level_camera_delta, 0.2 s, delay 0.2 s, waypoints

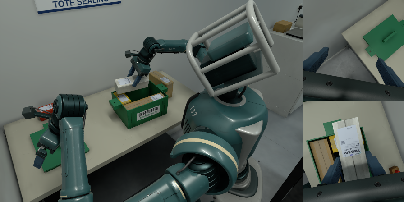R -82 554 907, -44 90 2, -45 -24 86, 54. L -292 506 421, -49 87 10, 22 1 98, 110. Base. Camera 763, 2 60 80, 100 -3 0

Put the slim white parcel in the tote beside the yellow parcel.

R518503507502492500497 L500500500500500500500 B500500500
